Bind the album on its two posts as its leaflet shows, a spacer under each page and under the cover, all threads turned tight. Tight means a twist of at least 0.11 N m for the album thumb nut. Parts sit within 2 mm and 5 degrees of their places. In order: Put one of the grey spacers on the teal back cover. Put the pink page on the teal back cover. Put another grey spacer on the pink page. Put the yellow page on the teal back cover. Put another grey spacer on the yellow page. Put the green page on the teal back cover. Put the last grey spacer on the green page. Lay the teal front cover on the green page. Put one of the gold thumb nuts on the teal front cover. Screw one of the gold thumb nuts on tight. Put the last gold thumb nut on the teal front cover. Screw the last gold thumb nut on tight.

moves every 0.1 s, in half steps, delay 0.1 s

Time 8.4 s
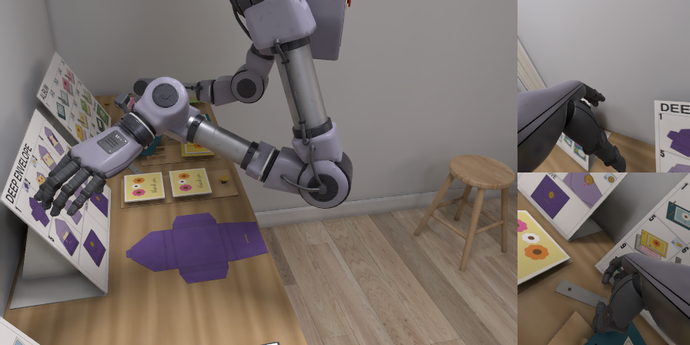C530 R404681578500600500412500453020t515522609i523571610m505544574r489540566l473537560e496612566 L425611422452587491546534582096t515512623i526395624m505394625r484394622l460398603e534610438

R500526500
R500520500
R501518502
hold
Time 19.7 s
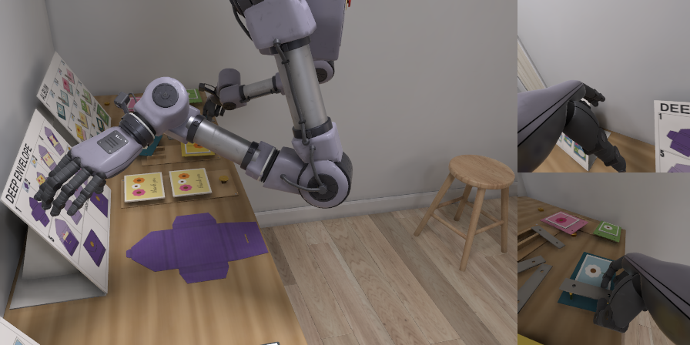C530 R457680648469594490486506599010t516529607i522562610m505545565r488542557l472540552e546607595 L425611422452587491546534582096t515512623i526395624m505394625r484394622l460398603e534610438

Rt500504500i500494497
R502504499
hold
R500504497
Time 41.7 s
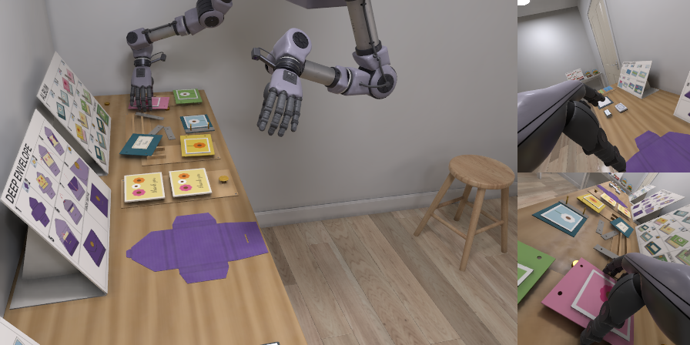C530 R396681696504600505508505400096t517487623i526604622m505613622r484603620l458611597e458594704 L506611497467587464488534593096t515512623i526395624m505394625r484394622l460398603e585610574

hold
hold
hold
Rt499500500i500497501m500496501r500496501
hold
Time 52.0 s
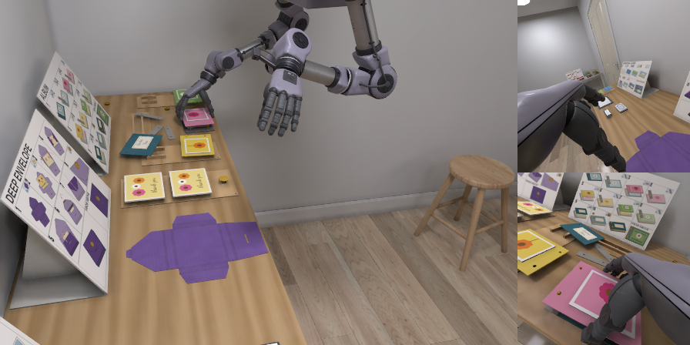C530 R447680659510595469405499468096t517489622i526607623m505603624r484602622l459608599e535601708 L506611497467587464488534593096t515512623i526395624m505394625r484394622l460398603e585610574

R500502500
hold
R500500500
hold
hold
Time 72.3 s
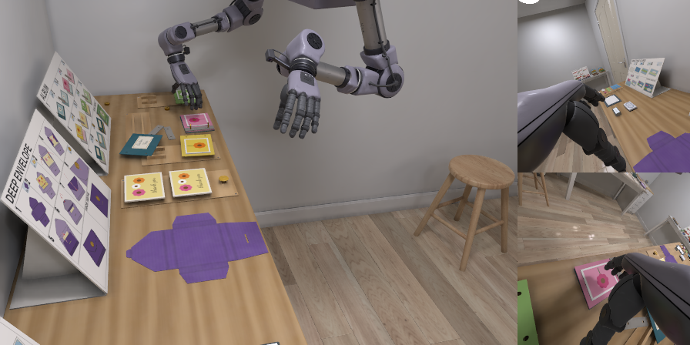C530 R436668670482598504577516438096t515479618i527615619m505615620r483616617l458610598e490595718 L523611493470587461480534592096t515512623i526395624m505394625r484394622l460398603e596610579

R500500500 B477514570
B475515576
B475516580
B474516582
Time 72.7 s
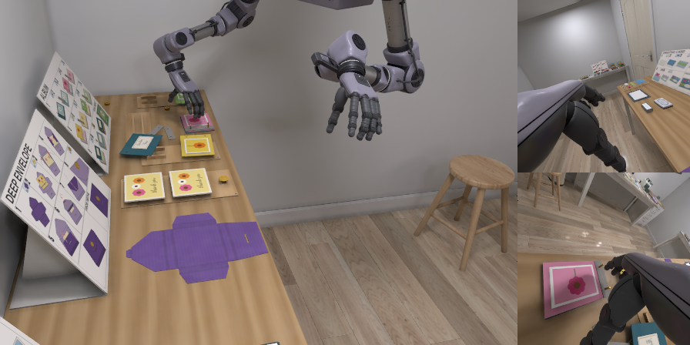C530 R440669648482598500588516455096t515479618i527615619m505615620r483616617l458610598e482596705 L560611493479587456462534586096t515512623i526395624m505394625r484394622l460398603e616610592

B473516583
B474515579
B475515577
B478514572
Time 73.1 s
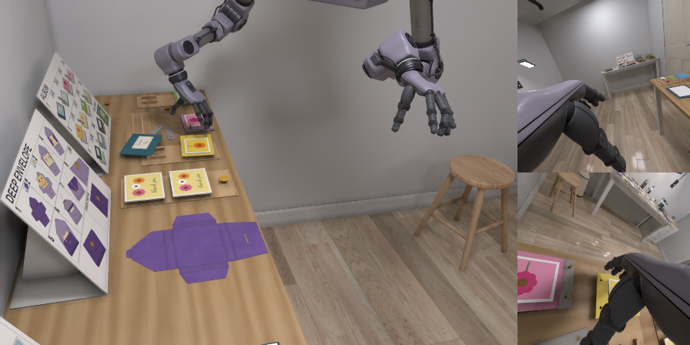C530 R449668624482598496596517477096t515479618i527615619m505615620r483616617l458610598e477596690 L602611501489587453443534575096t515512623i526395624m505394625r484394622l460398603e633610610

B480513565
B483511555
B486509545
B489507534
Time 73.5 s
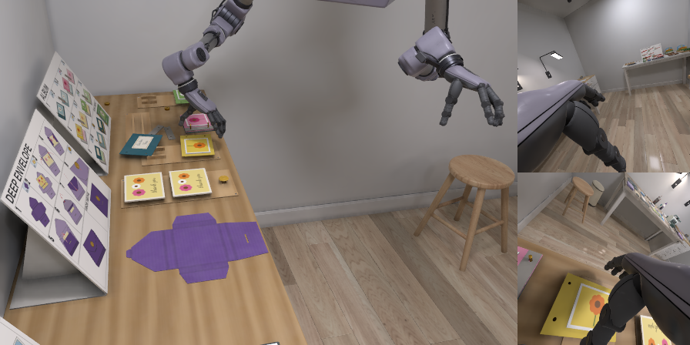C530 R460668608483598493598516494096t515479618i527615619m505615620r483616617l458610598e476596678 L632611513498587451431534564096t515512623i526395624m505394625r484394622l460398603e643610625

B493505521
B497502509
hold
hold
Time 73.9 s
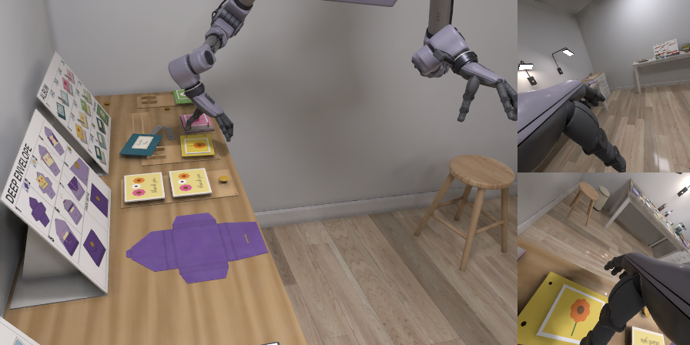C530 R464669603484598492599516499096t515479618i527615619m505615620r483616617l458610598e476595675 L641611518501587451427534560096t515512623i526395624m505394625r484394622l460398603e644610629

hold
hold
hold
hold
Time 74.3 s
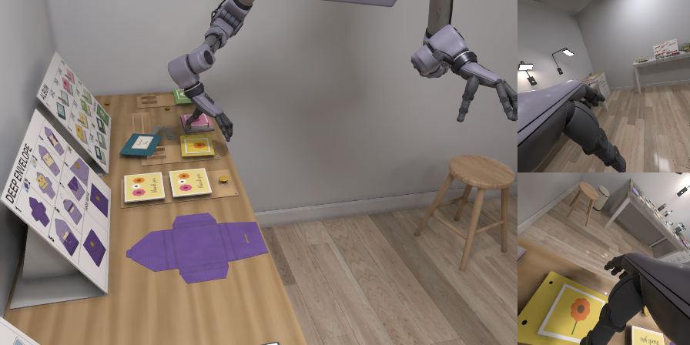C530 R463668603484598492599516499096t515479618i527615619m505615620r483616617l458610598e476595675 L640611518501587451427534560096t515512623i526395624m505394625r484394622l460398603e644610629

R489504505505494494500
R475510513514488488500
R458518520519480479500
R454524525523476474500
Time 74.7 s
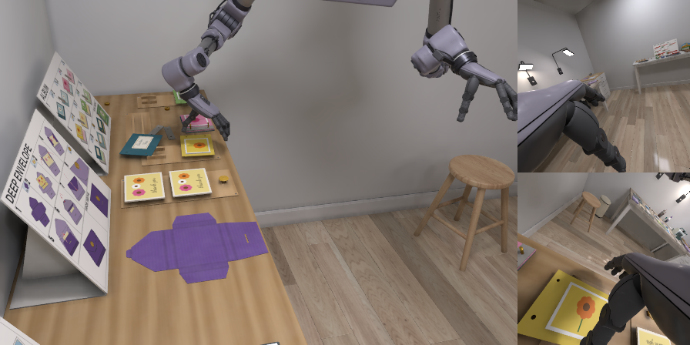C530 R459671606492600498599508508096t515479618i527615619m505615620r483616617l458610598e474597669 L640611518501587451427534560096t515512623i526395624m505394625r484394622l460398603e644610629

R463524521519480479500
R481522511512488486500
R492514506
R498506501
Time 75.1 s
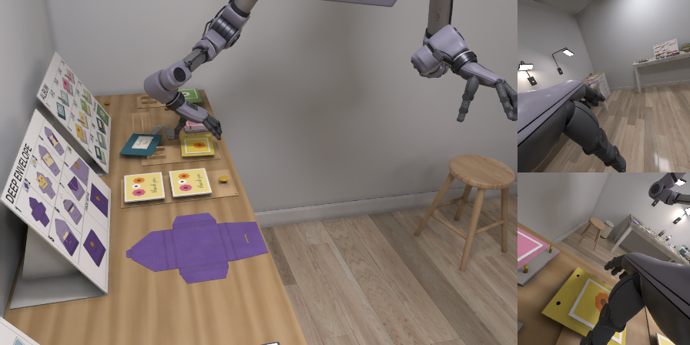C530 R454675609503600507598495518096t515479618i527615619m505615620r483616617l458610598e474601657 L641611518501587451427534560096t515512623i526395624m505394625r484394622l460398603e644610629

hold
hold
hold
R498514501
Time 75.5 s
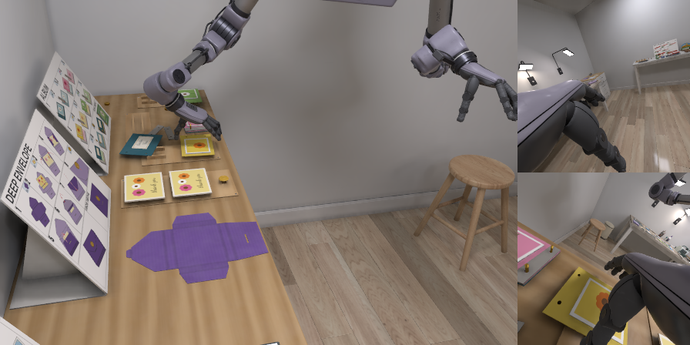C530 R454675609503600508598496518096t515479618i527615619m505615620r483616617l458610598e474601657 L641611518501587451427534560096t515512623i526395624m505394625r484394622l460398603e644610629

R497526502
R498528501
R500524500
R500518500
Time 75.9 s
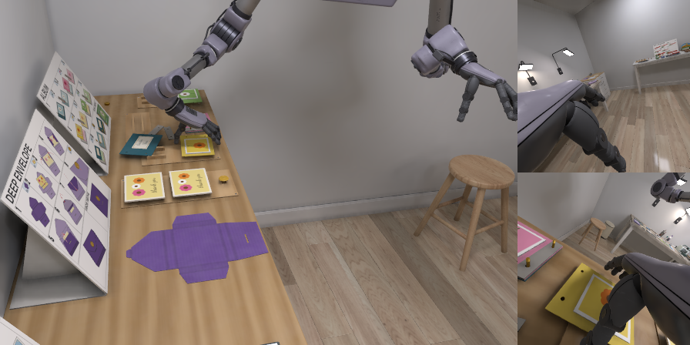C530 R453680610503600508598496518096t515479618i527615619m505615620r483616617l458610598e476603654 L641611518501587451427534560096t515512623i526395624m505394625r484394622l460398603e644610629

R500512500
R499506498
hold
hold
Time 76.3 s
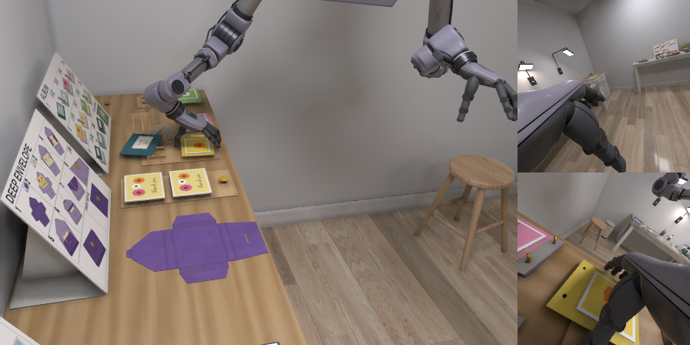C530 R453682609503600507598496518096t515479618i527615619m505615620r483616617l458610598e477603653 L641611518501587451427534560096t515512623i526395624m505394625r484394622l460398603e644610629

R500500500502500499500
hold
R500500500
Rt500501501i500498501m500499501r500499501
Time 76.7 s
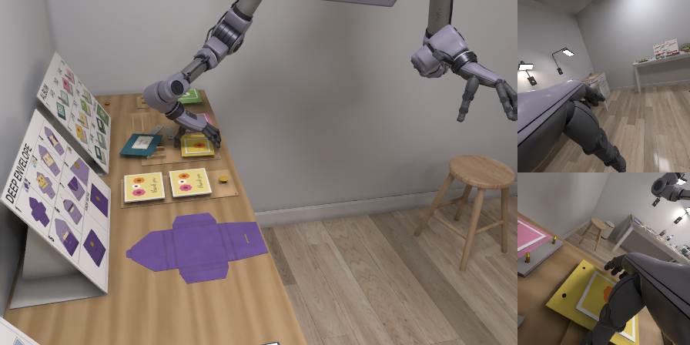C530 R453682609503600508598495518096t515479618i527615619m505615620r483616617l458610598e477604652 L641611518501587451427534560096t515512623i526395624m505394625r484394622l460398603e644610629

Rt501505502i500496501m500496501r500496502
Rt501507503i500496502
Rt500503502i500496502m500496501r500496501
Rt500501501i500496502m500496501r500496501
Ri500496501m500496501r500496501
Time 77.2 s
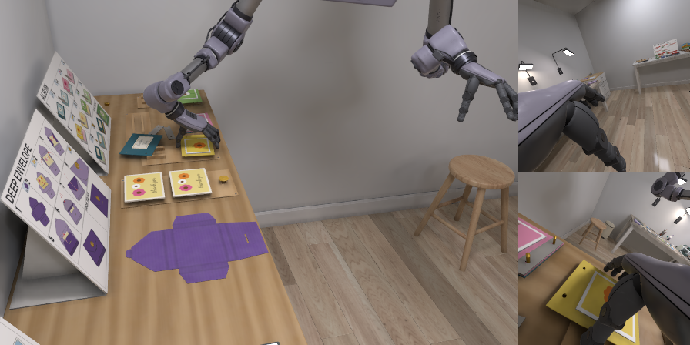C530 R453682609503600508598495518096t516484621i526610622m505611622r483611619l458610598e477604652 L641611518501587451427534560096t515512623i526395624m505394625r484394622l460398603e644610629

Ri500496501m500496500r500496501
Rt500501501i500496502m500496501r500496501
Rt500502501i500496501m500497501r500496501
Ri500496501m500497501r500496501
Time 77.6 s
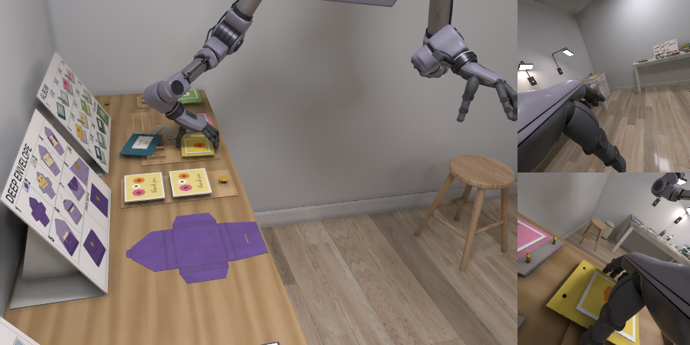C530 R453682609503600508598495518096t516484621i526605624m505605622r484606620l458610598e477604652 L641611518501587451427534560096t515512623i526395624m505394625r484394622l460398603e644610629

Rt500503501i500496501m500497501r500496501
Rt501505502i500496501m500497501r500496501
Rt501509503m500497501r500496501
Ri500496501m500496501r500496501
R500496500m500496500
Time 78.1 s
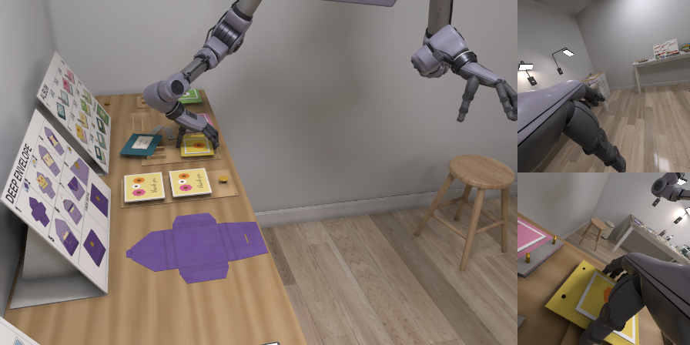C530 R453682609503600508598495518096t516485622i526603624m505603624r484602621l458610598e477604652 L641611518501587451427534560096t515512623i526395624m505394625r484394622l460398603e644610629

R500490500
R500484500
R500478500498500501500
R497470500494508509500
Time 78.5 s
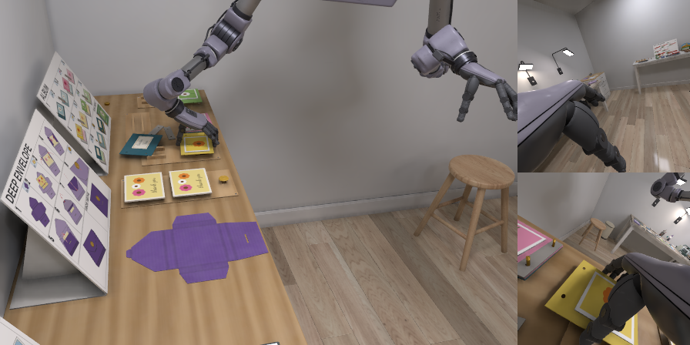C530 R453679609503600508598496518096t517485622i526602624m505602624r484602621l458610598e475602655 L641611518501587451427534560096t515512623i526395624m505394625r484394622l460398603e644610629

R496464498489518515500
R494464495481536525500
R492468489474550528500
R491472484472562522500
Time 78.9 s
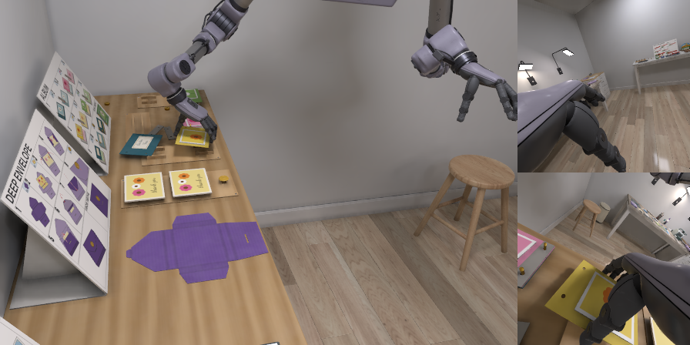C530 R452672608487599498599513495096t517485622i526602624m505602624r484602621l458610598e469592672 L641611518500587451427534560096t515512623i526395624m505394625r484394622l460398603e644610629

R487478482472566512500
R488486484477554506500
R493494490483534504500
R498498494490516503500
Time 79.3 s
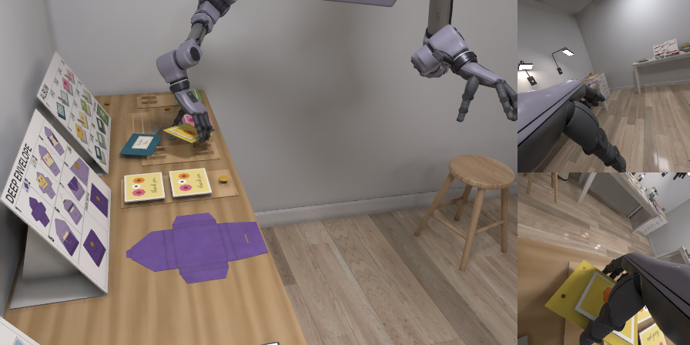C530 R449668604478597490589516457096t517485622i526602624m505602624r484602621l458610598e464580683 L640611518501587451427534560096t515512623i526395624m505394625r484394622l460398603e644610629

R499500498496506501500
hold
hold
B500500499
B502501494
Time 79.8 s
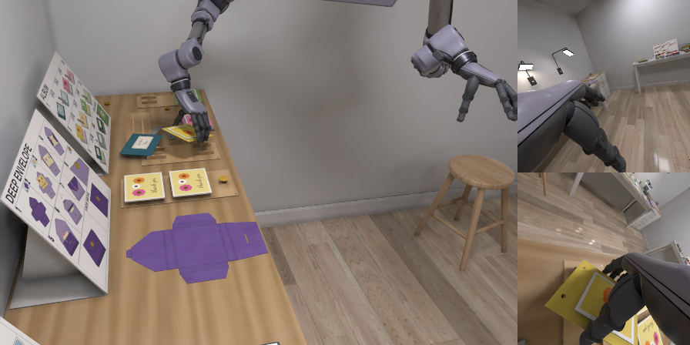C530 R449668604477597489588516455096t517485622i526602624m505602624r484602621l458610598e464579684 L641611518501587451427534560096t515512623i526395624m505394625r484394622l460398603e644610629

B504503484
B507505471
B510507459
B513509447
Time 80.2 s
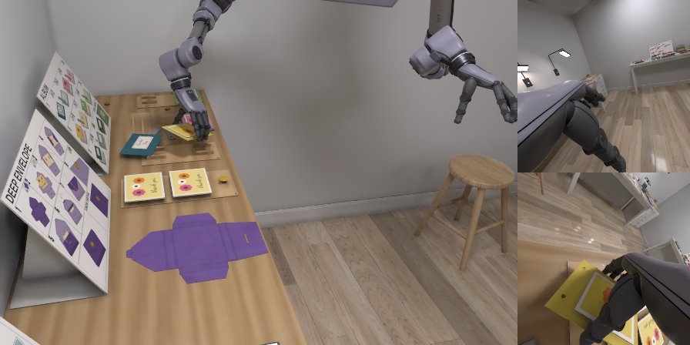C530 R448668609477597490585515450096t517485622i526602624m505602624r484602621l458610598e468579689 L635611512498587451431534564096t515512623i526395624m505394625r484394622l460398603e644610620

R499498498 B515511439
B517512430
B519513424
B520513419
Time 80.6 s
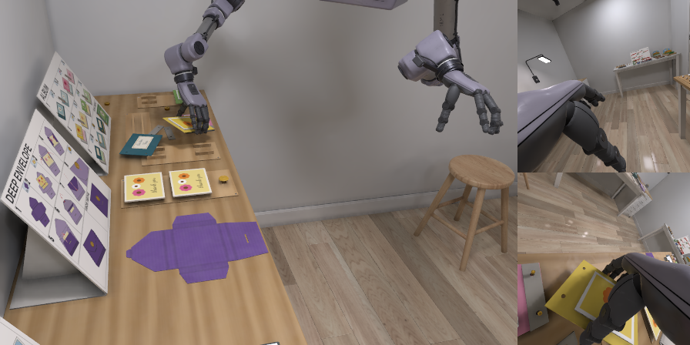C530 R448668625475597494575515435096t517485622i526602624m505602624r484602621l458610598e483579700 L614611496489587453443534575096t515512623i526395624m505394625r484394622l460398603e643610600

B521514417
B521514418
B520514418
B519512423
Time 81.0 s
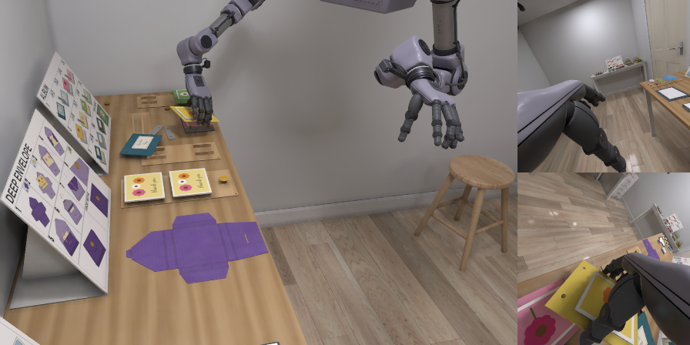C530 R452668645475597500557515420096t517485622i526602624m505602624r484602621l458610598e504579710 L583611481479587456462534586096t515512623i526395624m505394625r484394622l460398603e635610575

B517511430
B516510438
B513510446
B511508456
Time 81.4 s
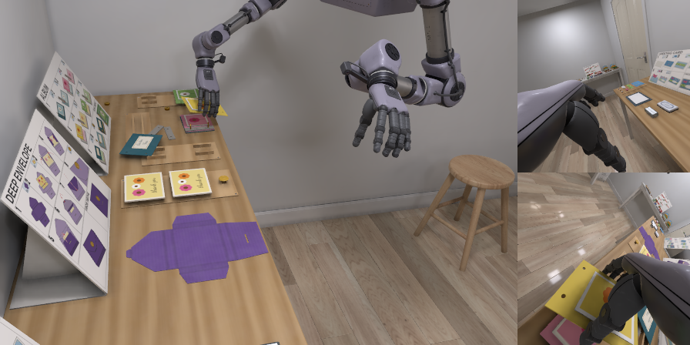C530 R459668661475597505541515410096t517485622i526602624m505602624r484602621l458610598e521579714 L555611474471587461480534592096t515512623i526395624m505394625r484394622l460398603e626610557

B508506467
B505503480
hold
hold
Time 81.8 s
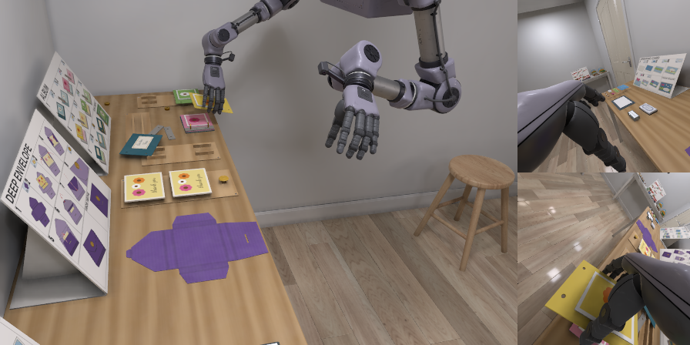C530 R463668667476597507533515407096t517485622i526602624m505602624r484602621l458610598e528579715 L543611473467587464488534593096t515512623i526395624m505394625r484394622l460398603e621610551

hold
hold
hold
R493482500499504506500
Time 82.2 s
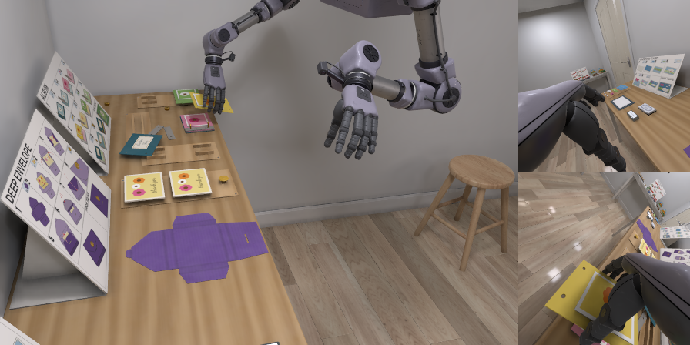C530 R463668667476597507533516407096t517485622i526602624m505602624r484602621l458610598e527579715 L544611473467587464488534593096t515512623i526395624m505394625r484394622l460398603e622610551

R484468499498512514500
R474470498495528523500
R469482495489544530500
R471492494481554528500
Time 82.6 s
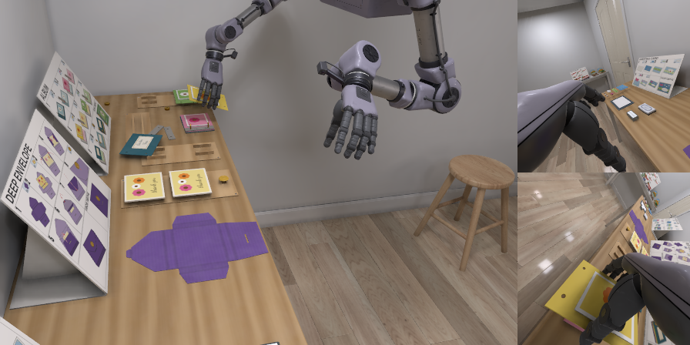C530 R457663666464593510513516402096t517485622i526602624m505602624r484602621l458610598e528571720 L544611473467587464488534593096t515512623i526395624m505394625r484394622l460398603e622610551

R472498495476560522500
R476504497472560512500
R476508497468562503500
R477510499468560496500
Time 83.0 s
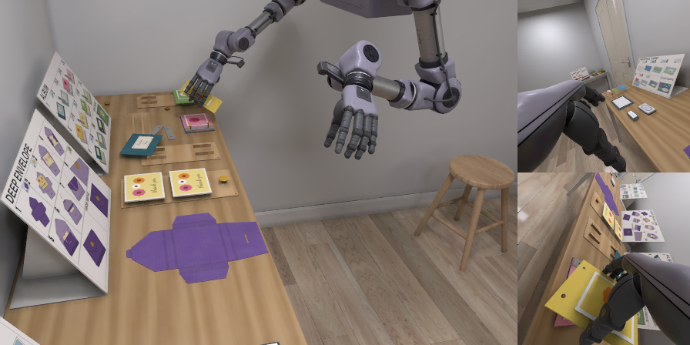C530 R452663666460591509470496405096t517485622i526602624m505602624r484602621l458610598e538578717 L544611473467587464488534593096t515512623i526395624m505394625r484394622l460398603e622610551

R477510499470558489500
R480514499470560485500
R483516500471560479500
R483518500473560475500
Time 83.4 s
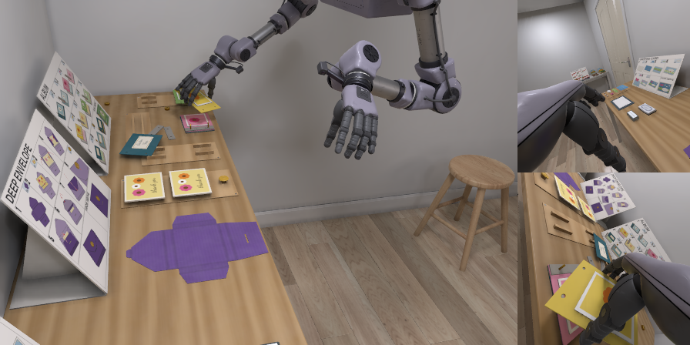C530 R448666665473596503433484427096t517485622i526602624m505602624r484602621l458610598e543586710 L544611473467587464488534593096t515512623i526395624m505394625r484394622l460398603e622610551

R481520501476558473500
R481528501479558473500
R483534500480554472500
R489536498488540479500
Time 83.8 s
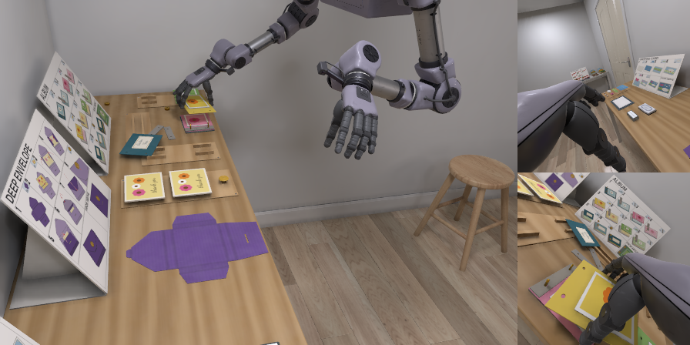C530 R446671665493600494408491462096t517485622i526602624m505602623r484602621l458610598e542595702 L544611473467587464488534593096t515512623i526395624m505394625r484394622l460398603e622610551

R493532500494522487500
R498520501498510494500
hold
hold
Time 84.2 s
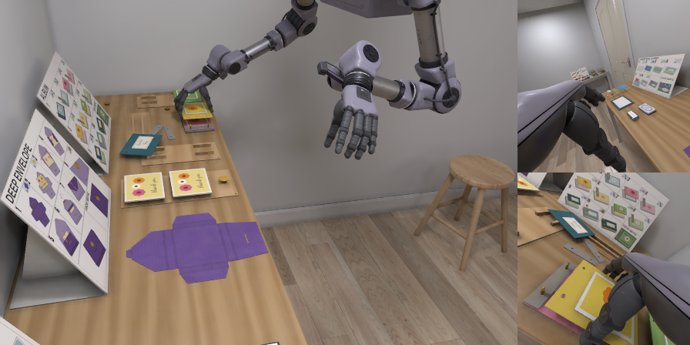C530 R445676665498600491404496473096t517485622i526602624m505602623r484602621l458610598e541598698 L544611473467587464488534593096t515512623i526395624m505394625r484394622l460398603e622610551

hold
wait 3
R504500482503498500500
R509502464
R510506456502498499500
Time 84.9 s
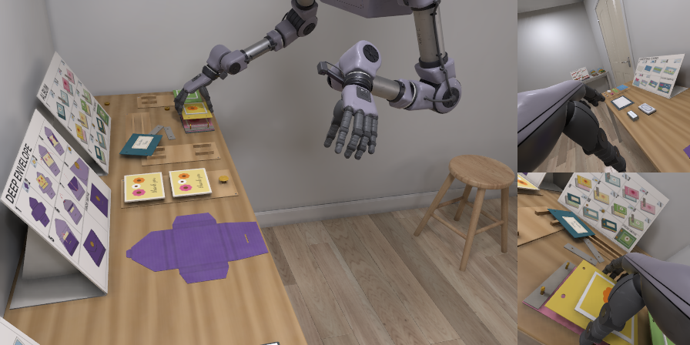C530 R445676663498600493404496472096t517485622i526602624m505602623r484602621l458610598e543600695 L544611473467587464488534593096t515512623i526395624m505394625r484394622l460398603e622610551

R509506467
R504506482502498499500
R500506493
R499506498
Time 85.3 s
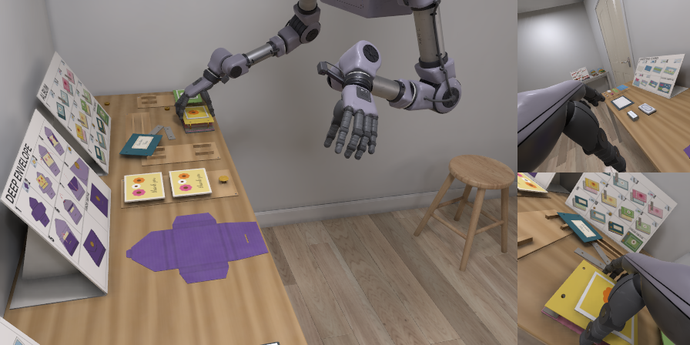C530 R447677657499600494404497471096t517485622i526602624m505602623r484602621l458610598e544603691 L544611473467587464488534593096t515512623i526395624m505394625r484394622l460398603e622610551

hold
R500502500
R502502499
R501502502
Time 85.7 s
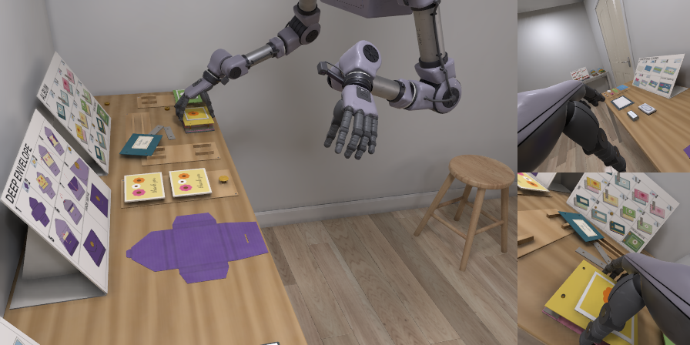C530 R447678657499600494404497471096t517485622i526602624m505602623r484602621l458610598e544604690 L544611473467587464488534593096t515512623i526395624m505394625r484394622l460398603e622610551

hold
R500502503
R497502500
R499502498
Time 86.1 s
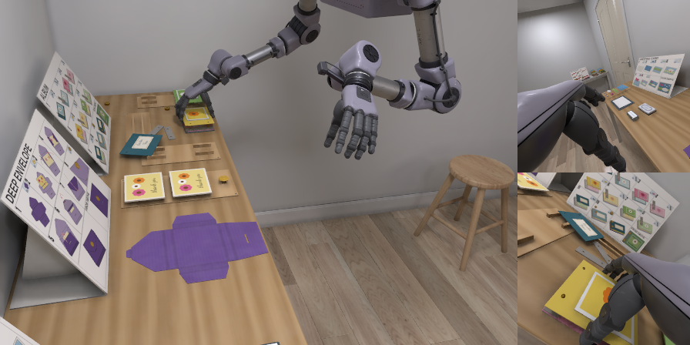C530 R447678657499600494404497471096t517485622i526602624m505602623r484602621l458610598e544604690 L544611473467587464488534593096t515512623i526395624m505394625r484394622l460398603e622610551

R502500499
R503500500
R501502502
R498504501
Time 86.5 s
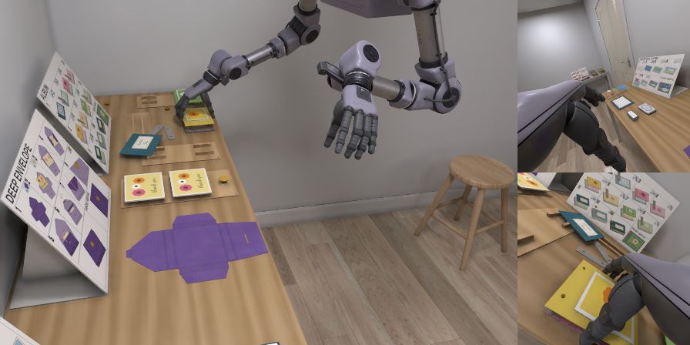C530 R447678657499600494404497471096t517485622i526602624m505602623r484602621l458610598e544604690 L544611473467587464488534593096t515512623i526395624m505394625r484394622l460398603e622610551

R499504498
hold
hold
R498500501
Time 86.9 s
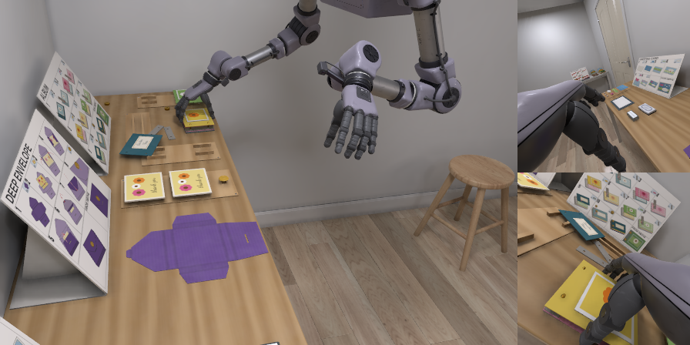C530 R447679657499600494404497471096t517485622i526602624m505602623r484602621l458610598e544604690 L544611473467587464488534593096t515512623i526395624m505394625r484394622l460398603e622610551

hold
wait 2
R500506500
R500512500
R502514499
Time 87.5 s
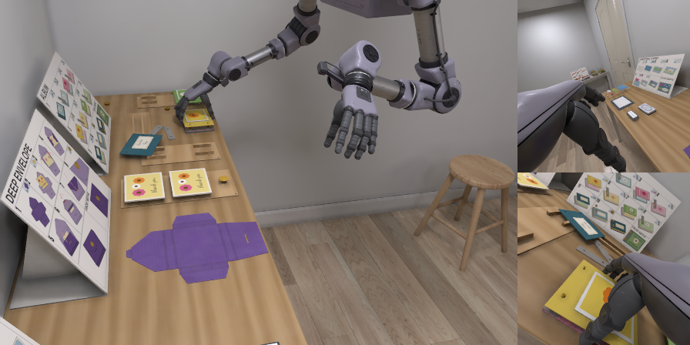C530 R447680657499600494404497471096t517485622i526602624m505602623r484602621l458610598e543604689 L544611473467587464488534593096t515512623i526395624m505394625r484394622l460398603e622610551

R500512500
R500510500
R500508500
hold
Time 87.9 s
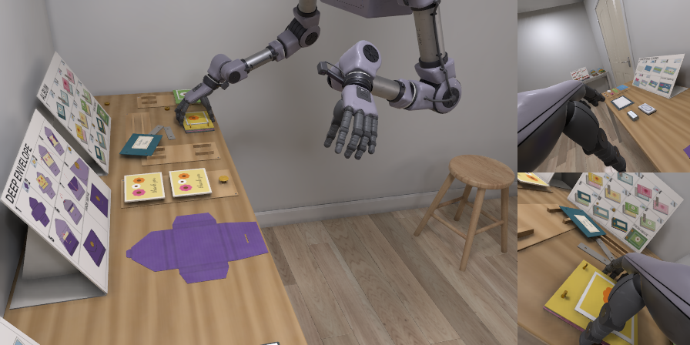C530 R447682657499600494404497471096t517485622i526602624m505602623r484602621l458610598e543605687 L544611473467587464488534593096t515512623i526395624m505394625r484394622l460398603e622610551

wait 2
Rt500504501i500498500m500498500r500499500
Rt500501500i500500501m500500501r500500501
Rt500499500i500501500m500501500r500501500
Rt500499499m500501500l500501499
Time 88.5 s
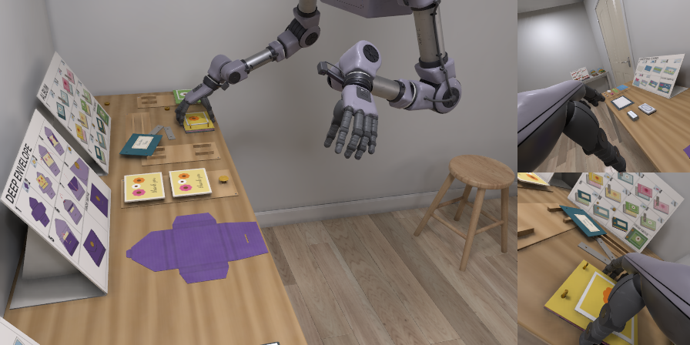C530 R447683657499600494404497471096t517484622i526604624m505603624r484603622l458610598e543605687 L544611473467587464488534593096t515512623i526395624m505394625r484394622l460398603e622610551

Rt500499499i500501499r500501500l500502499
Rt500499499i500502500m500502500r500502500l499502498
Rt500495497i500505499m500505500r500505500l499504497
Rt499493496i501508496m500510497r499510496
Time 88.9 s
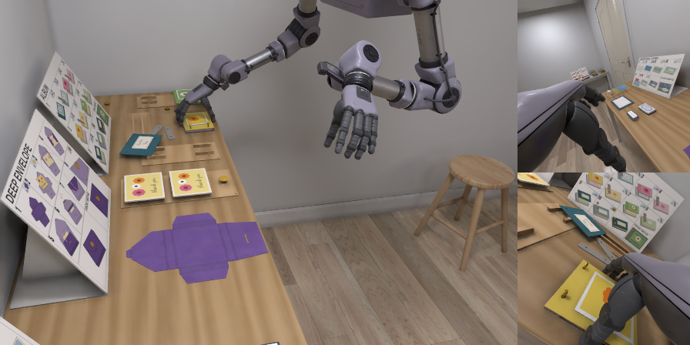C530 R447683657499600494404497471096t517482620i526605624m505604624r484604621l458611597e543605687 L544611473467587464488534593096t515512623i526395624m505394625r484394622l460398603e622610551

Rt499495497i501507496m500509497l499503497
Rt499498499m500505498l500500499
R500496500t499501500l500499501
R500488500l500499501
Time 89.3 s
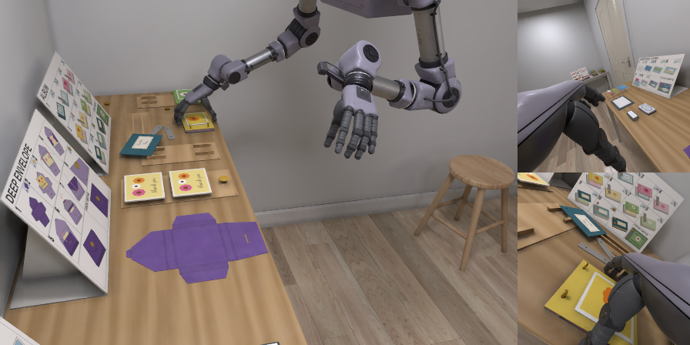C530 R447683657499600494404497471096t516477617i527613620m505614621r483614618l458611597e543605687 L544611473467587464488534593096t515512623i526395624m505394625r484394622l460398603e622610551

R500472500t499503501i500499500l500499501
R498450501l500498501
R498436501t500502501l500498501
R500438500l500499501
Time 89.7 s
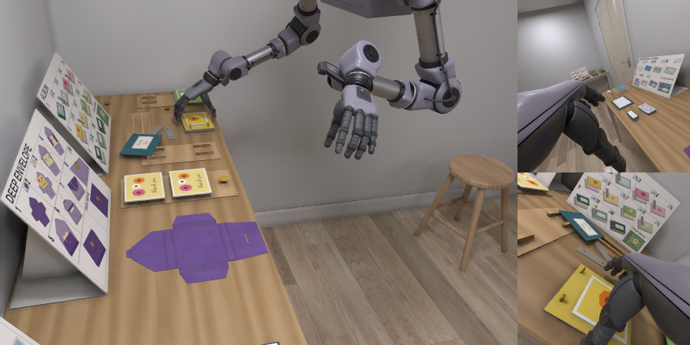C530 R447675657499600494404497471096t515480618i527612620m505614621r483614617l459609598e544602693 L544611473467587464488534593096t515512623i526395624m505394625r484394622l460398603e622610551

R502454499i500500501
R500476500
hold
hold
